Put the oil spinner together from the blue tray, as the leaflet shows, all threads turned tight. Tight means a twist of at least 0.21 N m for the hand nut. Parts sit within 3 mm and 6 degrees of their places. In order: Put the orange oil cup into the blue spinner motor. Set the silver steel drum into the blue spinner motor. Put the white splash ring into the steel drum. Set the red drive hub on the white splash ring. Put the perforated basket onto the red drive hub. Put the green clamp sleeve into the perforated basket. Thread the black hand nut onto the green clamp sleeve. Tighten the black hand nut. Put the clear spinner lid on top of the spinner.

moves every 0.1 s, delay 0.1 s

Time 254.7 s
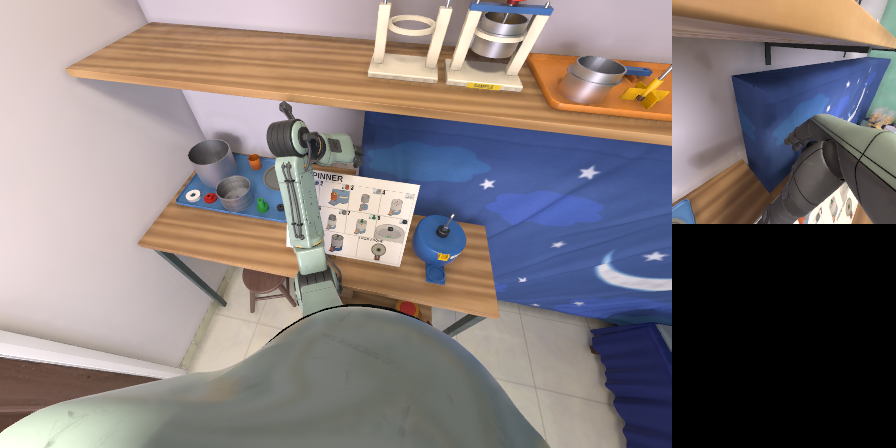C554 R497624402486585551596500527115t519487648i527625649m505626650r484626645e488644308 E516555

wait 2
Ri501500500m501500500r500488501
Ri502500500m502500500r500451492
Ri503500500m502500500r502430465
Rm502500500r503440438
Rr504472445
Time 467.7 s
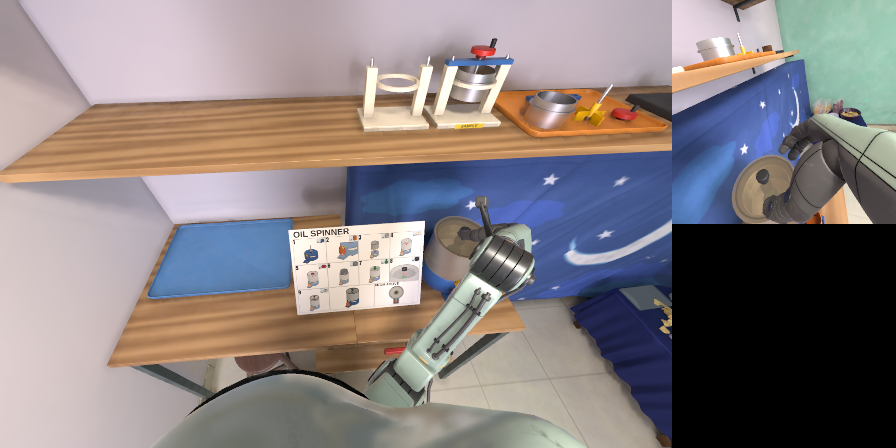C547 R591619355494570572600501508069t519512649i531600650m508601650r487549580e530655277 E470547

R493492491499499501500
R496496496499499501500
hold
hold
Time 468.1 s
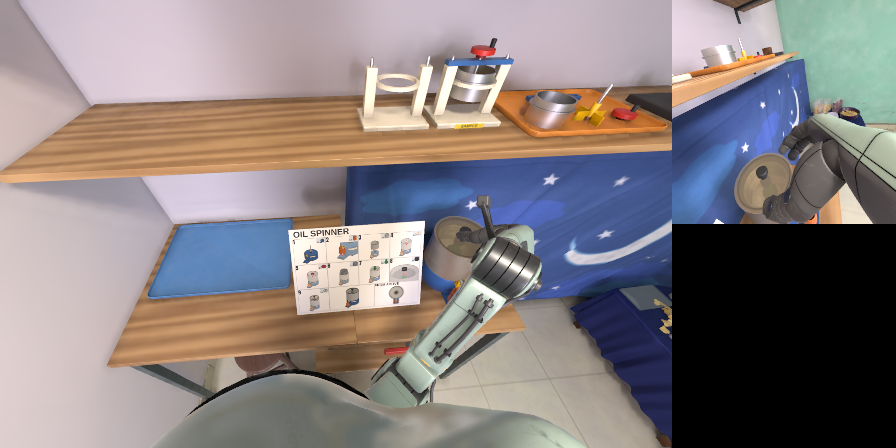C547 R587614350492570571600502509069t519512649i531600650m508601650r487549580e532654278 E470547

hold
hold
hold
hold
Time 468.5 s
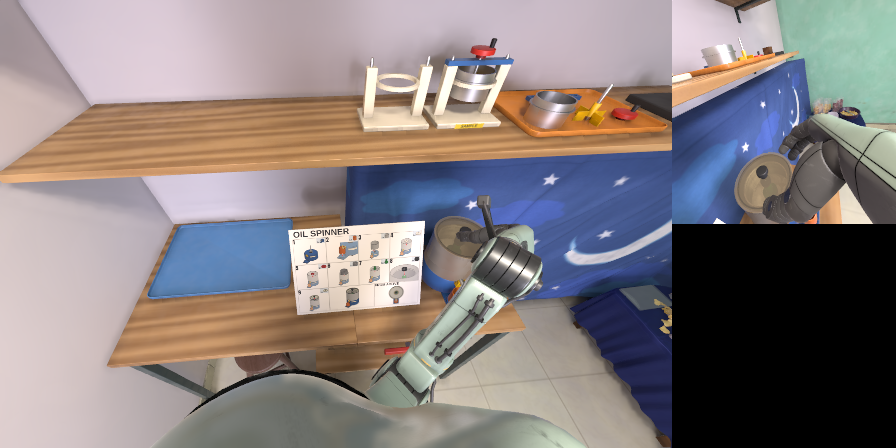C547 R587615350492570571600502509069t519512649i531600650m508601650r487549580e532654278 E470547

hold
hold
hold
hold
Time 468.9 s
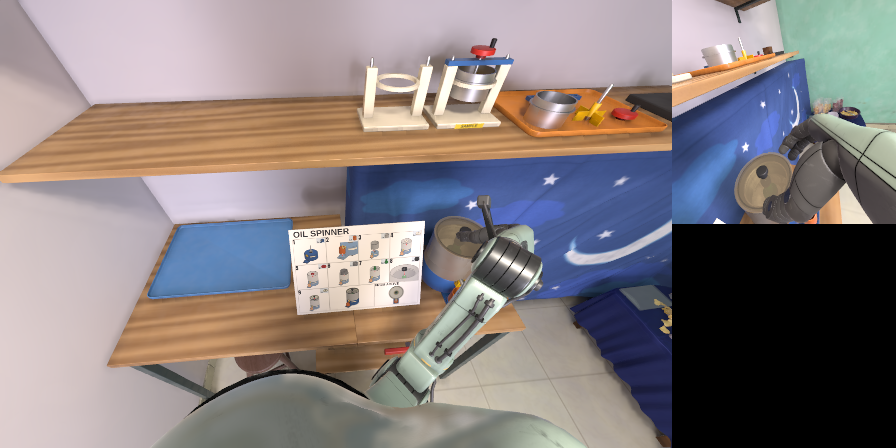C547 R587615350492570571600502509069t519512649i531600650m508601650r487549580e532654278 E470547

done
